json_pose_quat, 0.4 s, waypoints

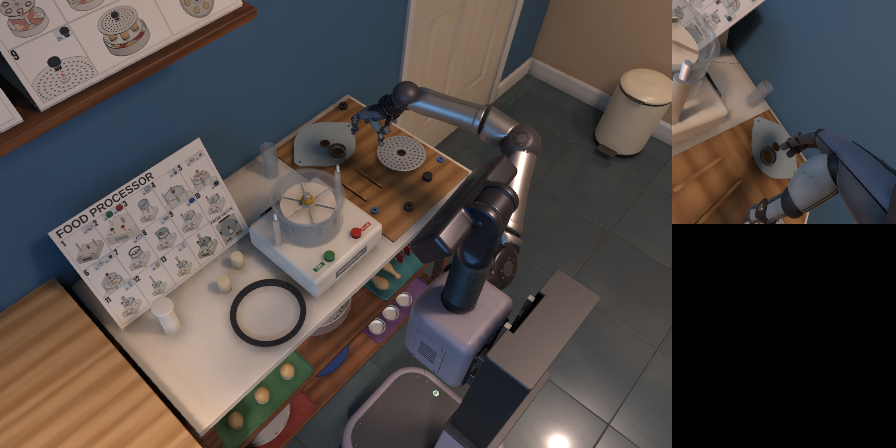R 554 -312 197, -2 0 -100, 99 12 -2, 72, tips 13 -3 104, 20 82 105, 5 82 105, -8 34 55. Base. Camera -144 554 1257, 41 -44 -80, -73 -69 0
{"arm": {"position": [0.554, -0.312, 0.197], "rotation": [0.007, -0.663, -0.748, 0.006], "gripper": 0.072, "thumb": [0.013, -0.003, 0.104], "index": [0.020, 0.082, 0.105], "middle": [0.005, 0.082, 0.105], "ring": [-0.008, 0.034, 0.055]}, "base": [0.000, 0.000, 0.000]}

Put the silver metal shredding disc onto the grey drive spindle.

{"arm": {"position": [0.581, -0.436, 0.099], "rotation": [0.008, -0.696, -0.718, 0.010]}}
